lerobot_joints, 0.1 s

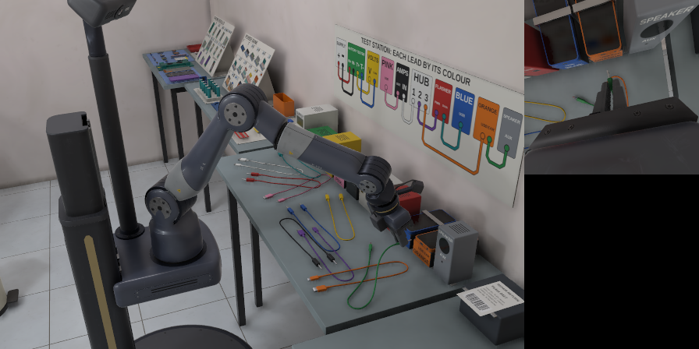R joints 40 44 64 21 56 -55, 568 -345 885, 42 4 -91, 8 -100 0, 8. Torso joints 385. Base. Camera -89 -1303 1638, 27 85 -45, 95 -32 -4
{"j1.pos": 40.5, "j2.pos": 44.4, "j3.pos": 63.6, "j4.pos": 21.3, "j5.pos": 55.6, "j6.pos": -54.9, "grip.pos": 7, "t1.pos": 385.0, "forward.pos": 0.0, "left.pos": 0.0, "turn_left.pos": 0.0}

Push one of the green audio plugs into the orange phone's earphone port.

{"j1.pos": 40.0, "j2.pos": 48.2, "j3.pos": 59.4, "j4.pos": 19.8, "j5.pos": 54.6, "j6.pos": -49.9, "grip.pos": 0, "t1.pos": 385.0, "forward.pos": 0.1, "left.pos": -0.3, "turn_left.pos": 0.0}
